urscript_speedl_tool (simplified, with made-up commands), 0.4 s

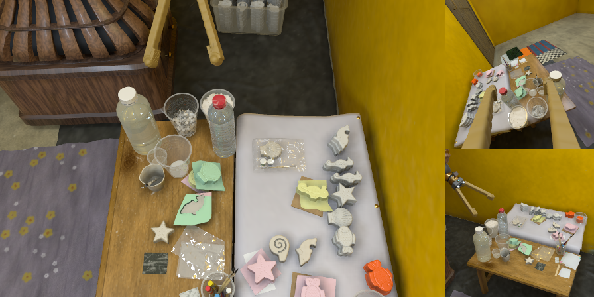R -137 709 666, -4 57 -82, -97 17 17, 139. Camera 958, -5 85 52, 100 6 0

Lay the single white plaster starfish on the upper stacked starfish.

speedl(in_tool([0.187, -0.007, 0.064, -0.01, -0.14, -0.08]), a=5)
rq_move(99)
